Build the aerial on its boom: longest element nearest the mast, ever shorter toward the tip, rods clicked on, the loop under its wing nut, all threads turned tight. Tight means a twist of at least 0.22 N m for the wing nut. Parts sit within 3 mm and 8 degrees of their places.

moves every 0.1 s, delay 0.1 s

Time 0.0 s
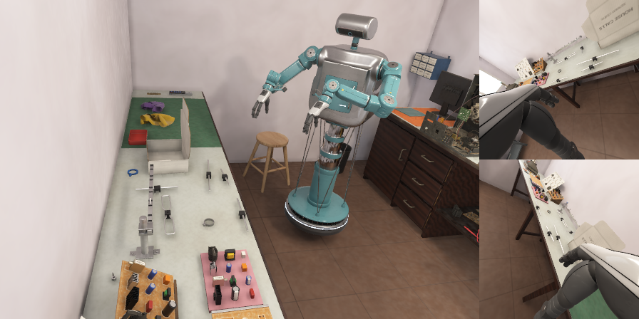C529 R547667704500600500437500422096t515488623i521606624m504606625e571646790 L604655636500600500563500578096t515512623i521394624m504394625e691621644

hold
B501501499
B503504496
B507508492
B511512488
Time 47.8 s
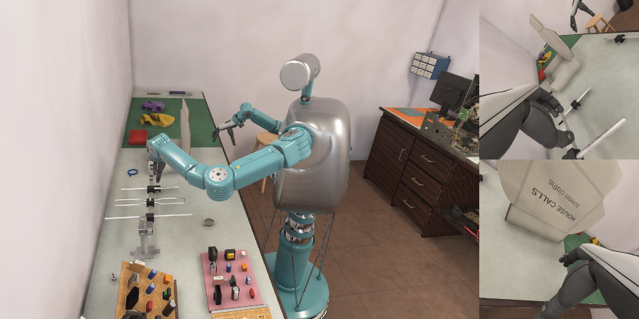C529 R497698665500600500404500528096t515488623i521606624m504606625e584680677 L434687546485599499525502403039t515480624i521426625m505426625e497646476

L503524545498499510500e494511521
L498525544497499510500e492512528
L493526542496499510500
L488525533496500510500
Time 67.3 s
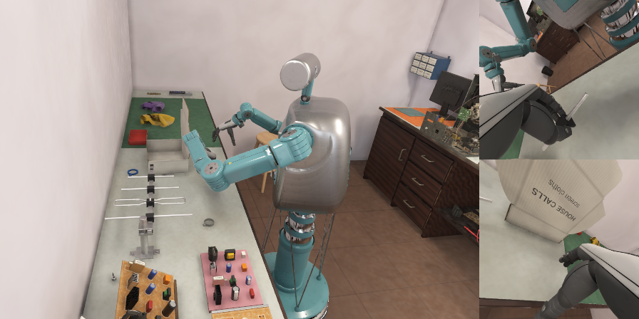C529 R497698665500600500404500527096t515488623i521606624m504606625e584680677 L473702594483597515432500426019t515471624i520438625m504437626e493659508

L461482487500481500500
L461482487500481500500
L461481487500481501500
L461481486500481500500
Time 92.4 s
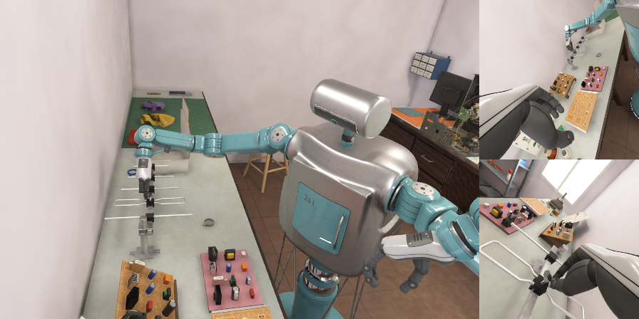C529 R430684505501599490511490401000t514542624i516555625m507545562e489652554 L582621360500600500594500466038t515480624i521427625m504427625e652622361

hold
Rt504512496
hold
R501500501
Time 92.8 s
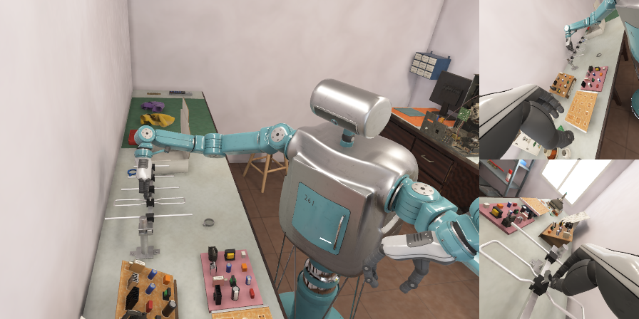C529 R430684505501599490510489401000t514543624i516555625m507545562e489652555 L582621360500600500594500466038t515480624i521427625m504427625e652622361

R501496501
R501494501
R500494500
R500495500
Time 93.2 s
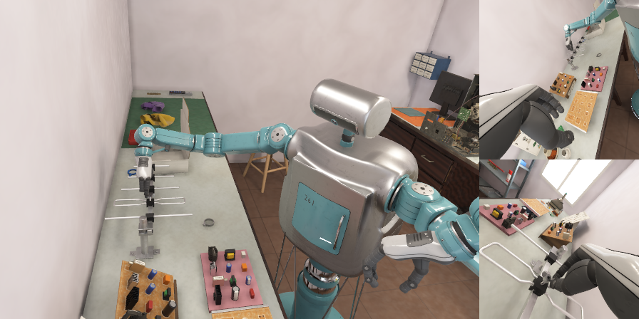C529 R430682505501599490510490401000t515542624i516555625m507545562e489651555 L582621361500600500594500466038t515480624i521427625m504427625e652622361

hold
R500499500
hold
hold
R500502499
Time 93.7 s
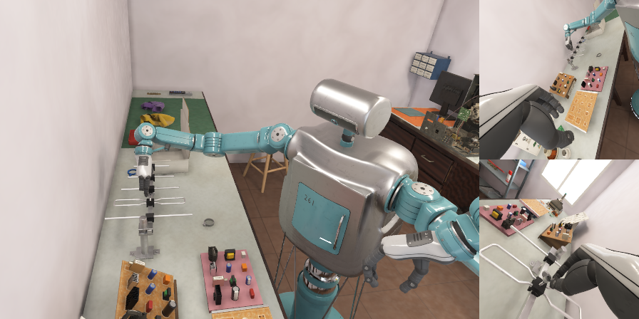C529 R430681505501599490511490401000t515542624i516555625m507545562e488651555 L582621360500600500594500466038t515480624i521427625m504427625e652622361

R500504498
R500506498
R500506499
R500506500
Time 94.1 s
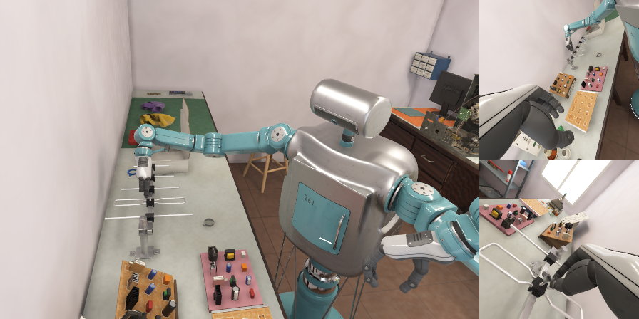C529 R430683504501599490511490401000t515542624i516555625m507545562e489652554 L582621360500600500594500466038t515480624i521427625m504427625e652622361

R500505501
R500504501
hold
hold
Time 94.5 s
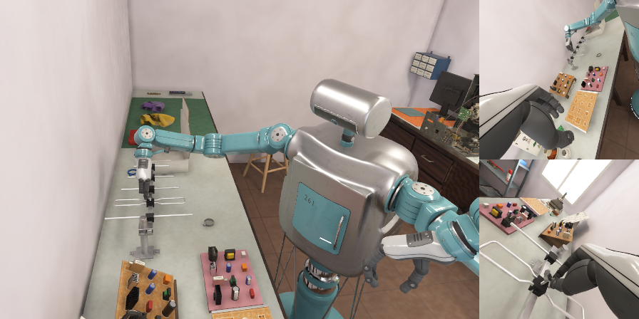C529 R430684504501599490511490401000t515542624i516555625m507545562e489652554 L582621360500600500594500466038t515480624i521427625m504427625e652622361

R501498501
R501494501
R500493500
R500494500
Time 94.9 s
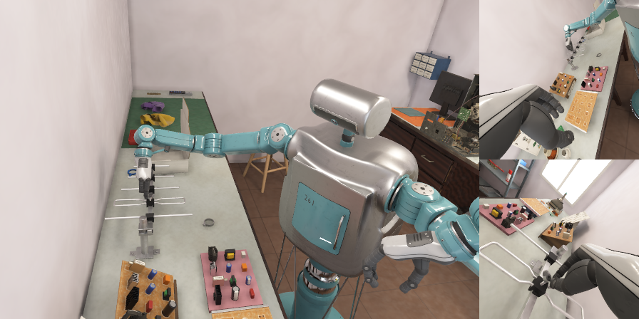C529 R430682505501599490510490401000t515542624i516555625m507545562e488651554 L582621361500600500594500466038t515480624i521427625m504427625e652622361

R500497500
hold
hold
hold
R500501502
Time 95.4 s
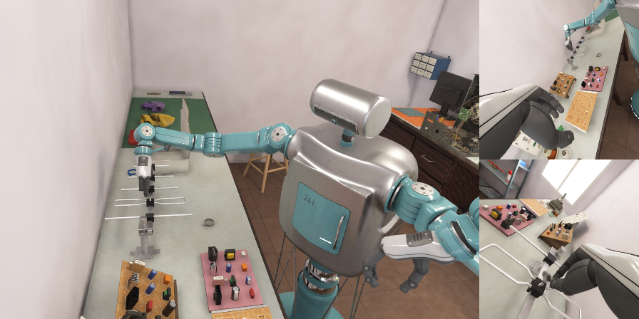C529 R430681505501599490511490401000t515542624i516555625m507545562e488651554 L582621360500600500594500466038t515480624i521427625m504427625e652622361

R500502504
R499503504
R499504501
R500505500
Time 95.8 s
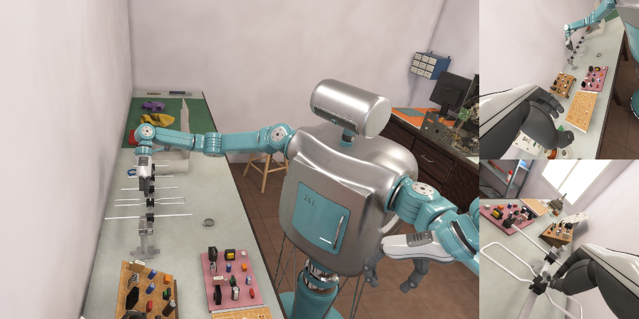C529 R430682506501599490511490401000t515542624i516555625m507545562e489651555 L582620361500600500594500466038t515480624i521427625m504427625e652622361

R500505500
R500504500
R500505500
R501504500
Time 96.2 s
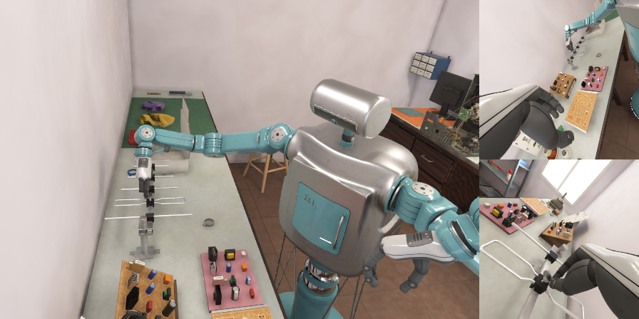C529 R430684506501599490510490401000t515542624i516555625m507545562e489652555 L582621360500600500594500466038t515480624i521427625m504427625e652622361

hold
hold
hold
R500500501501500500500t502507498i501494498
R500500502t500501500i500501500
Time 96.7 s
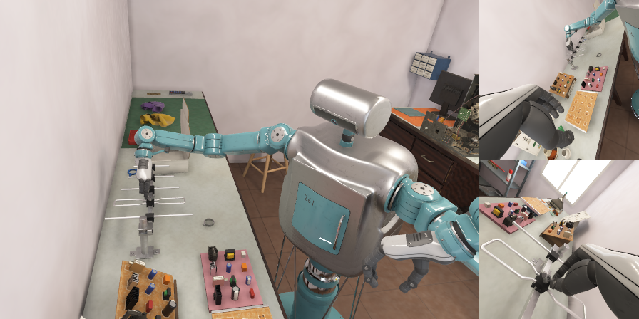C529 R430685506501600490511490401000t515542624i516555625m507545562e489652555 L582621361500600500594500466038t515480624i521427625m504427625e652622361

R500500503502500500500t500499500
R499501504502500500500t500498500i500501500
R499501504503500500500t500497500i500500499
R498501504503500500500t500496500i500500499
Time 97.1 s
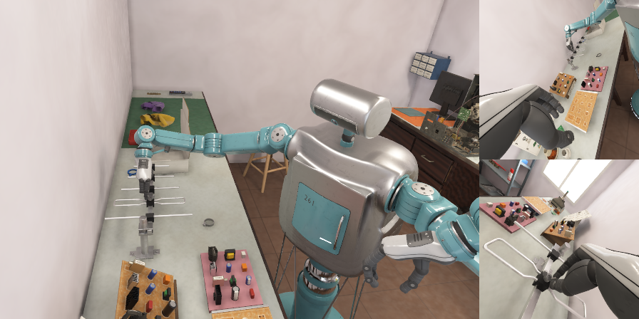C529 R430685507501600493511493401000t515540624i516560626m507545562e489651555 L582621360500600500594500466038t515480624i521427625m504427625e652622361

R498501504503500501500t500490500i499506499m500499504
R498501504503500501500t500486500i499512499
R499500504504500500500i499513499m500499508
R499500505504501500500i500508500m500500505
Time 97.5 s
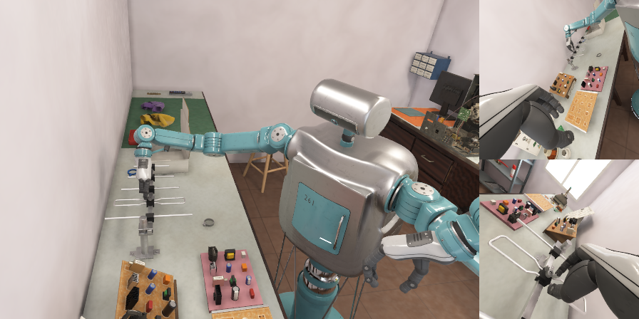C529 R429685509501600498511498401016t515527624i515571625m507544567e488650555 L582621361500600500594500466038t515480624i521427625m504427625e652622361

R500500509502502500500i500499501m500500506
R501500514501504500500
R505500515500505500500i500495500
R510501513500506500500i501493499m499500502
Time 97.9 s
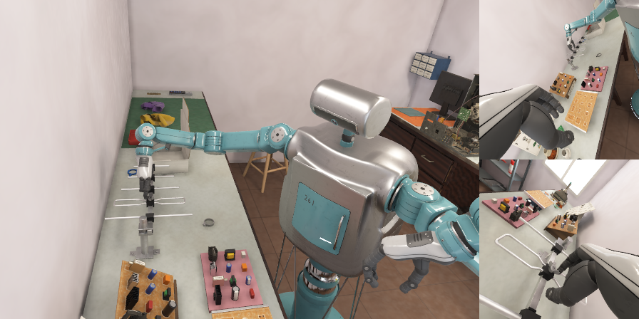C529 R430685513500600500506500400020t515525624i514575626m507544573e490650559 L582621360500600500594500466038t515480624i521427625m504427625e652622361

R515501507500506500500i501492499
R517501501500505500500i502492499m500500501
R517501494500504499500
R514501490500504499500i502495499
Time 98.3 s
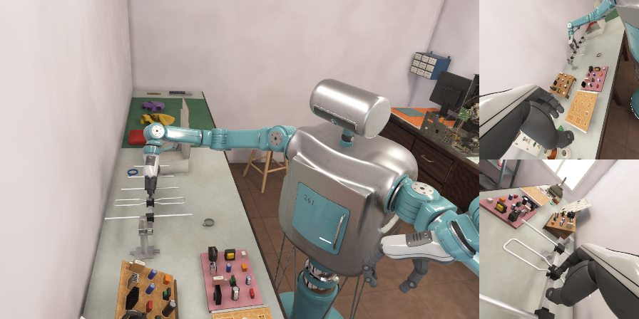C529 R435685515500600500497500400015t515525624i515566625m506544574e496650567 L582621361500600500594500466038t515480624i521427625m504427625e652622361

R509501487500505500500i501499500e504500505
R503501485500505500500i500502501
R497501486500505500500i500505501
R492501488500505500500i499507501
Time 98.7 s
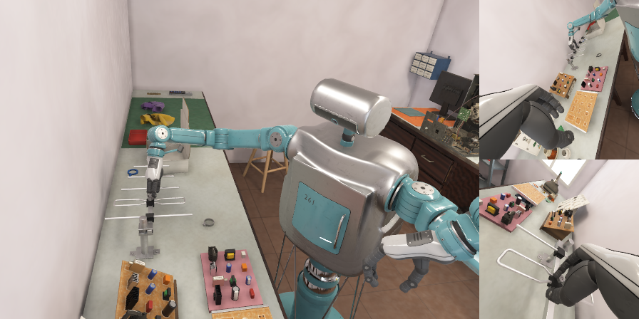C529 R437685509500600500490500401013t515525624i516562624m507544574e496650568 L582620361500600500594500466038t515480624i521427625m504427625e652622362

R488501493500505500500i499508502
R486500498500505500500i499508502
R487500505500506500500i499506501
R489500510500506500500i499504500
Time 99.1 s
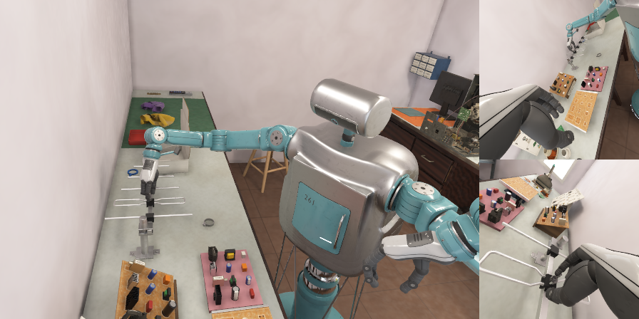C529 R432685508501600500482501402017t515525624i516571626m506544574e494651565 L582621360500600500594500466038t515480624i521427625m504427625e652622362

R494500514500506501500i499502500
R499500515500506501500i499500500
R506501514500505500500i499497499
R511501511500505500500i499495499
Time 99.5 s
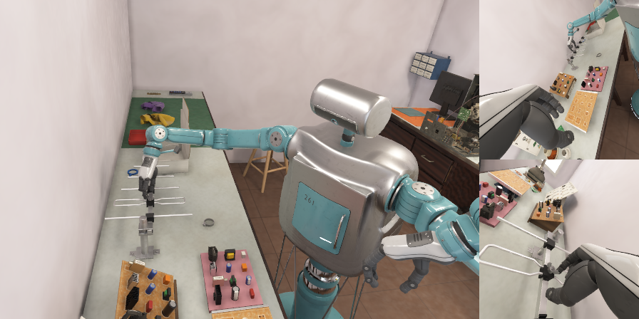C529 R431685514500600500474500403020t515525624i515576626m506544574e497650569 L582621360500600500594500466038t515480624i521427625m504427625e652622362

R515501506500505500500i500493499
R516500501500505499500i501492499
R516501494500505499500i501493499
R516501488500505499500i501494499
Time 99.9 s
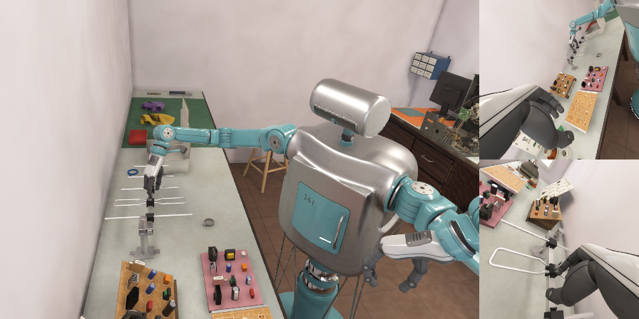C529 R436685515500600500466500406017t515525624i514570625m507544574e502651574 L582620361500600500594500466038t515480624i521427625m504427625e652622362

R511501485500504499500
R505501484500504499500
R497502485500505500500i500502501
R492502488500505500500i500504501
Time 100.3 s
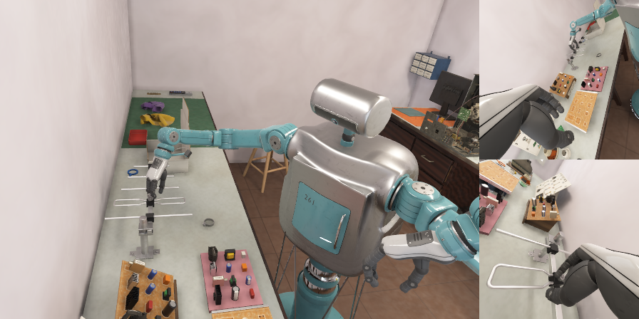C529 R438685509500600500459500409014t515525624i516562624m507544574e502652573 L582620361500600500594500466038t515480624i521427625m504427625e652622362

R489501493500505500500i500507502
R486501498500505500500i499508502e493494496
R487501505500505500500i499507501e495493499
R490500510500505500500i499506501e499496502
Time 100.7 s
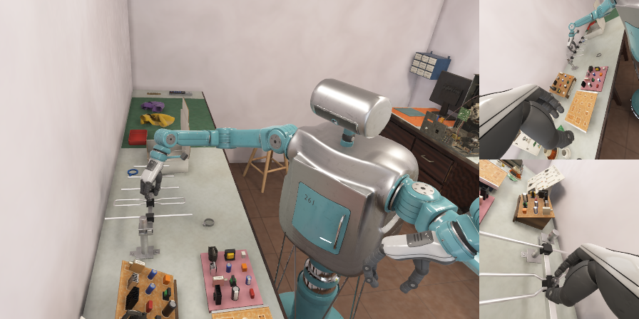C529 R434686507500600500452500412016t515525624i516568626m507544574e499649572 L582621360500600500594500466038t515480624i521427625m504427625e652622361

R495500513500506500500i499504500
R500500515500506500500
R506500513500505500500
R510500511501505500500i499497499
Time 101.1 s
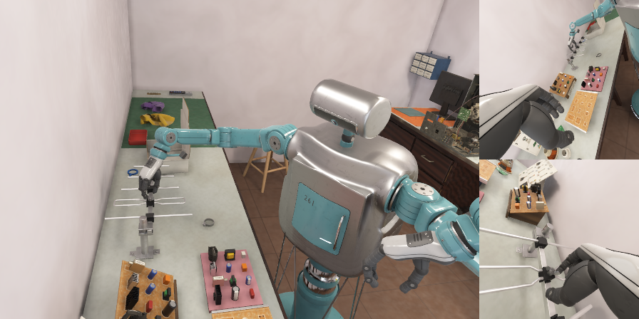C529 R433685513500600499446500416020t515525624i515575626m507544574e502650574 L582620360500600500594500466038t515480624i521427625m504427625e652622361

R514501506501506500500i500495499
R516501500500506500500i500493499
R515500494500505500500i501491499
R514500488500504499500i501492499
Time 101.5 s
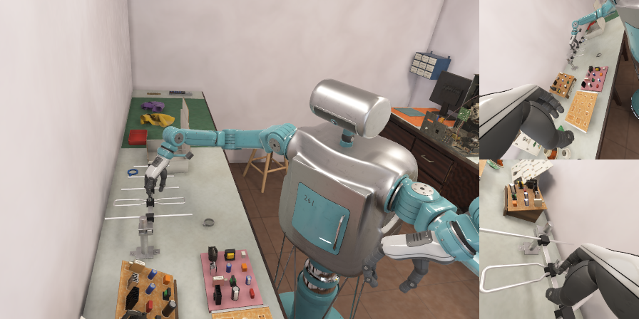C529 R438685514499600500438500422018t515525624i514572625m507544574e507654577 L582620361500600500594500466038t515480624i521427625m504427625e652622361

R510501483500504499500i501493500
R504501482500505499500i501495500
R497501484500505499500
R491501487500504500500i500503501
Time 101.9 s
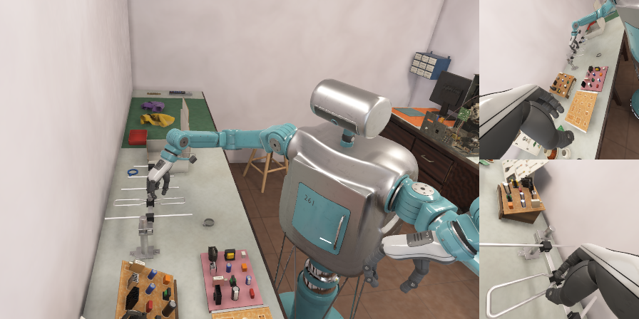C529 R440686508501600500432501426014t515525624i516562624m507544574e505652576 L582620361500600500594500466038t515480624i521427625m504427625e652622361

R487501493499504500500i500505501
R486501499499505500500i500507501
R487501505500506500500i499508501
R490500509500506500500i499507501
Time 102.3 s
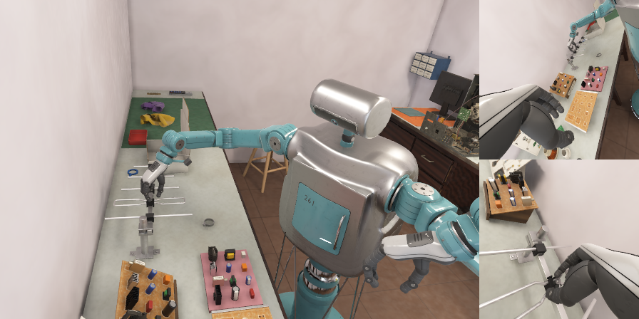C529 R435686507501600500427500431015t515525624i516566625m507544574e502650574 L582621360500600500594500466038t515480624i521427625m504427625e652622361

R495500513500505500500i499507501
R499501514500505500500i499504500
R500501510
Ri499499499
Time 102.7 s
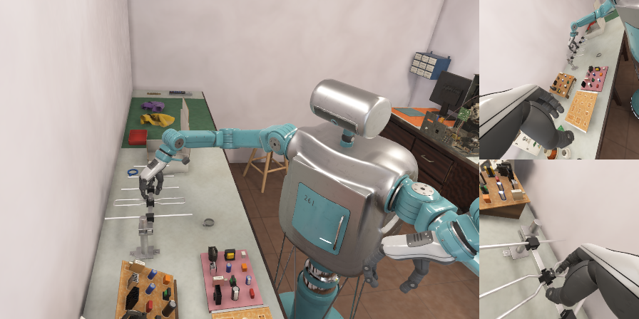C529 R434686511501600499423500436019t515525624i515574626m507544574e504652575 L582621360500600500594500466038t515480624i521427625m504427625e652622361

Ri499497499
Ri499496499
Ri500495500
Ri500495500
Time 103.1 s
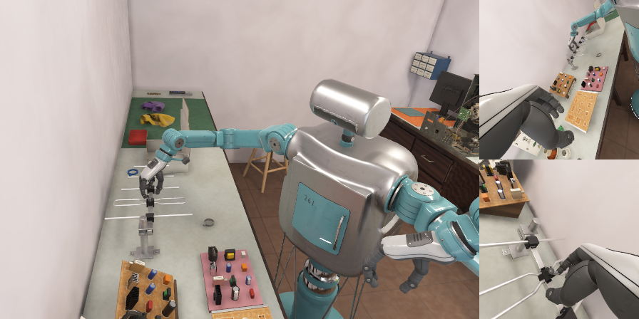C529 R434686511501600499423500436019t515525624i514573625m507544574e504652575 L582621360500600500594500466038t515480624i521427625m504427625e652622361

Ri501494500
R503500502500501500500i501494499
R508500506500503500500
R513500506500505500500i500494499
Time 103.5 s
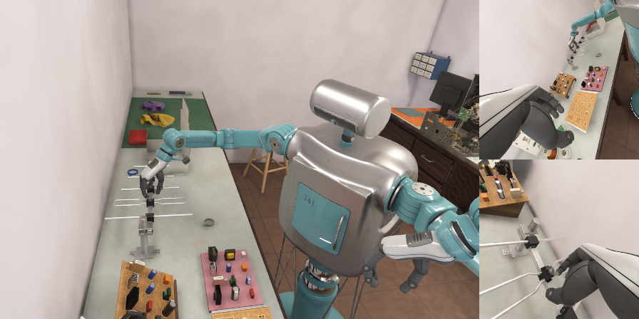C529 R435686512500600499422500438018t515525624i515571625m507544574e505653576 L582621360500600500594500466038t515480624i521427625m504427625e652622361

R515500503500506500500
R515500497501506500500
R513500492501505500500i501494499
R510500487500505500500i501494499
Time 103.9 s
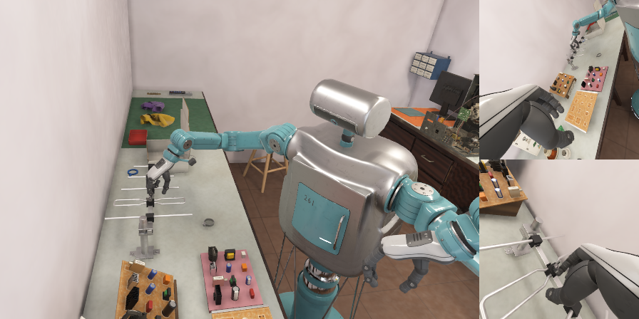C529 R440686512500600500417500445017t515525624i514569625m507544574e508656577 L582620361500600500594500466038t515480624i521427625m504427625e652622361

R506500484500505500500
R500501483500505499500i501497500
R493501485500505499500i501501501
R488501490500504500500i500503501
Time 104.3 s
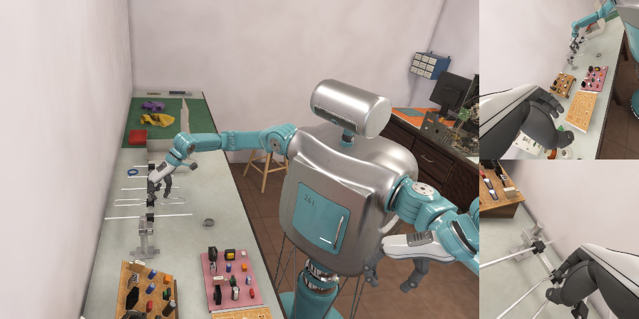C529 R441686506501600500412501452013t515525624i516562624m507544574e504653575 L582621361500600500594500466038t515480624i521427625m504427625e652622361

R486501497i500506501
R486500503i499507501
R489500506i499508501
R493500508i499508501
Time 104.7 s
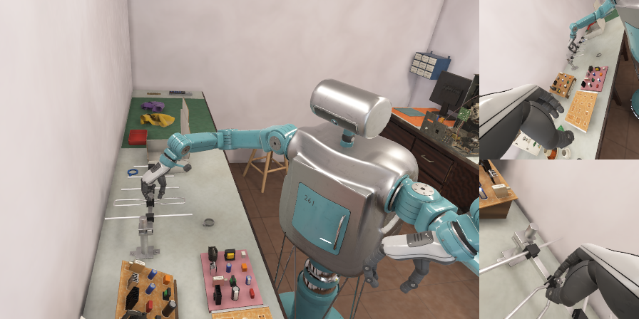C529 R436686506500600500412500453015t515525624i516566625m507544574e502652573 L582621360500600500594500466038t515480624i521427625m504427625e652622361

R496500510i499507501
R498501511
R500501512500500500500i498503500e507500506
R503501511
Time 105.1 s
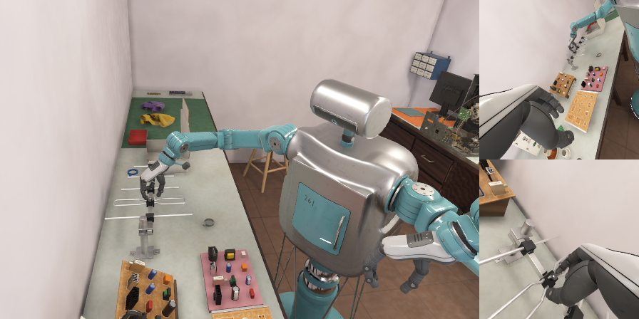C529 R435686509500600500412500452019t515525624i516574626m507544574e503652575 L582621360500600500594500466038t515480624i521427625m504427625e652622361

R506500510
R506501509i498495499
R504501507i498491499
Ri499487499
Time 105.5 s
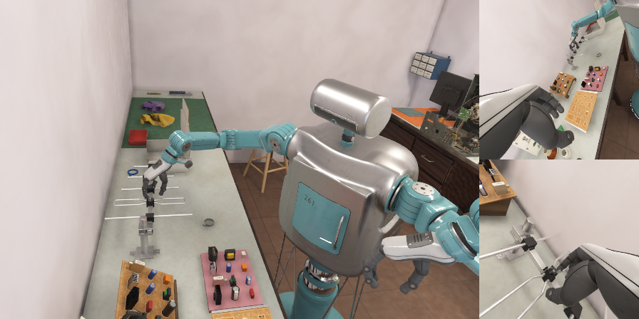C529 R437686511500600499412500452023t515525624i515581626m506544574e506653576 L582621360500600500594500466038t515480624i521427625m504427625e652622362

R501501505i499484499
Ri499482498
Ri500480497
Ri500478496
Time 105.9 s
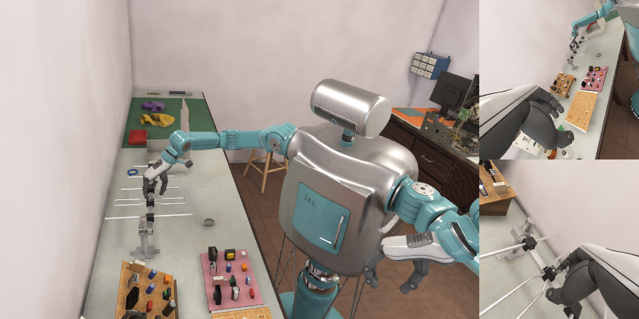C529 R437686511500600499412500452022t515525624i515580626m506544574e506653576 L582621360500600500594500466038t515480624i521427625m504427625e652622362

Ri501477496
R503501507i501476496
R505501509i502475495
R507501510i502474494
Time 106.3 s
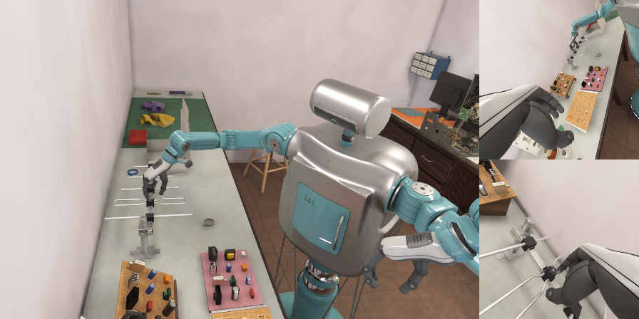C529 R437686511500600499412499452022t515525624i514578626m507544574e507654576 L582621360500600500594500466038t515480624i521427625m504427625e652622362

R508501509i503472494
R508501508i503470493
Ri504467492
Ri504465491
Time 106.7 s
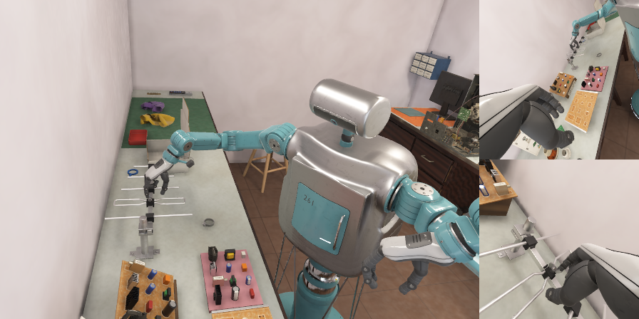C529 R438686512499600499412499452023t515525624i514580626m506544574e508655577 L582621360501600500594500466038t515480624i521427625m504427625e652622362

Ri505463490
Ri505461489
Ri505460488
Ri505458486
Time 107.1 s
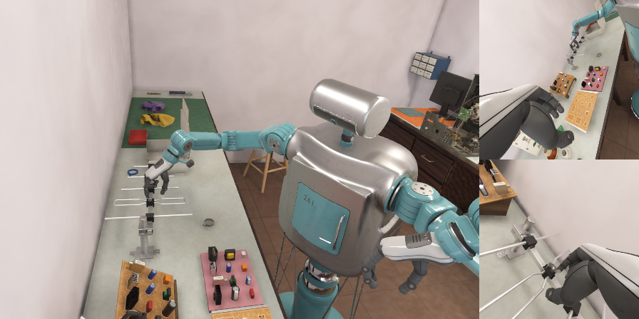C529 R438686512499600499412499452022t515525624i514580626m506544574e508655577 L582621360501600500594500466038t515480624i521427625m504427625e652622362

hold
hold
hold
Ri498459486
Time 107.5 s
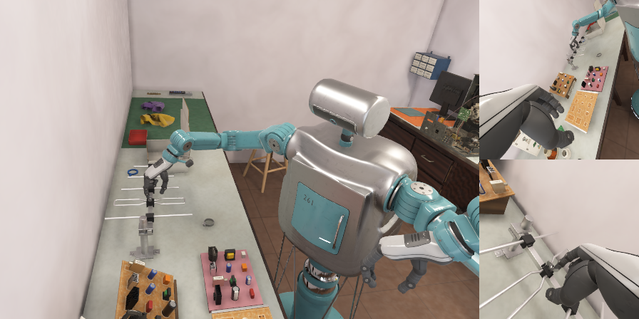C529 R437686513499600499412499453022t515525624i522579627m506544574e508655577 L581621360501600500594500466038t515480624i521427625m504427625e652622362

hold
hold
hold
hold
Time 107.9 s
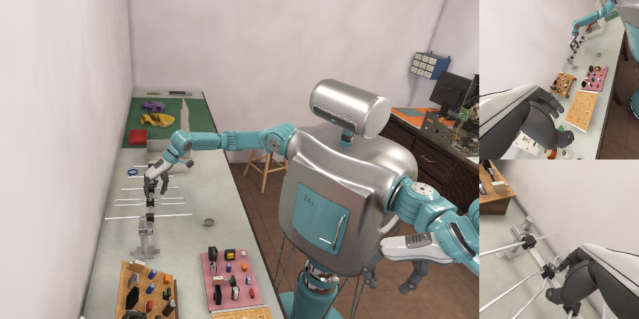C529 R438686512499600499412499453022t515525624i516578626m506544574e508655577 L582621360501600500594500466038t515480624i521427625m504427625e652622362

hold
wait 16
R502501503t501491500i502466489
R497501499t500486500i499472491
R495499497t500487500i500476493
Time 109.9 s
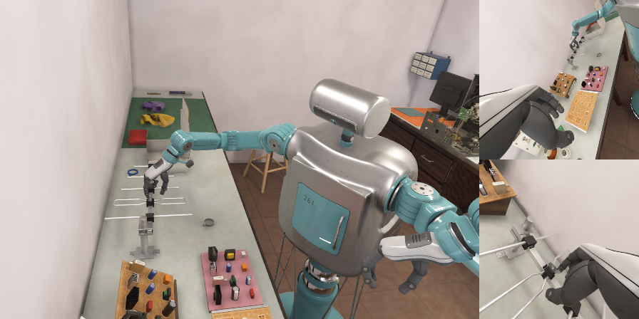C529 R437686512500600499412499452024t515520625i514574625m507544574e506653576 L582621360501600500594500466038t515480624i521427625m504427625e652622362

R494494497t500492500i499481494
R495485498i498486496
R498475498i496492497
R503472498i494502500
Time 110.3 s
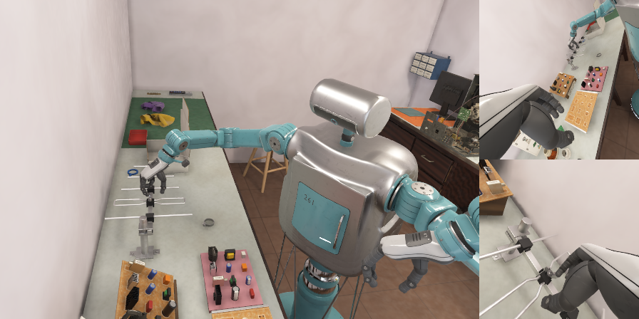C529 R434682511501600500412500453027t515510625i516560622m507544574e502649575 L582621361500600500594500466038t515480624i521427625m504427625e652622362

R507471497500501500500i496519504
R518470493500502500500i498522503
R530468490500503500500i500516502
R540471490500503500500i501508500
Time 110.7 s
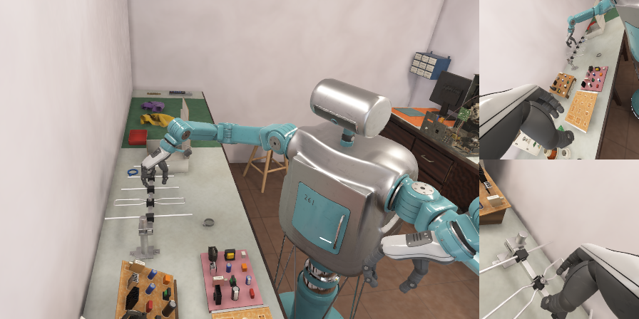C529 R440670508500600500411500455037t515510625i514579625m507544574e501645575 L582621361500600500594500466038t515480624i521427625m504427625e652622362

R544474493500502500500i501503500
R544474496500500500500
R541474498500498499500
R533478498500497499500
